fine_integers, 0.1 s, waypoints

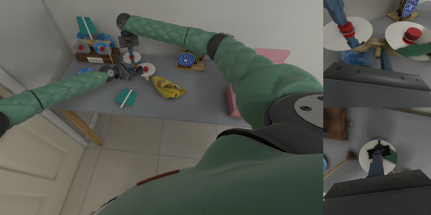R 937 -238 124, 12 -3 -99, -20 -98 0, 0. L 846 -221 61, 27 -84 -47, -96 -22 -16, 20. Base. Camera 121 -34 751, 48 -25 -84, -46 -89 0
93666,-23832,12435,31061,-3176,1904,0,84616,-22075,6106,17447,-15253,11946,2035,0,0,0

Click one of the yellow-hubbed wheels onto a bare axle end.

93637,-23829,12436,31093,-3074,1987,0,84782,-22154,5905,17438,-15241,11838,18,5,4,5
